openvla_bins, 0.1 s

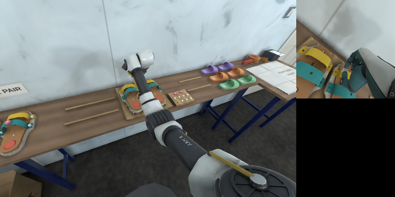R -50 -123 789, 8 67 74, -37 -67 64, 3, tips 17 31 107, 19 54 108, 6 45 65, -10 42 58, -22 41 52. Base. Head -30 40. Camera 583, 5 -71 -71

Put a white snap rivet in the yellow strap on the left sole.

125 133 136 128 131 129 1 128 128 128 128 128 128 128 128 128 128 128 128 128 128 128 128 128 128 128 128
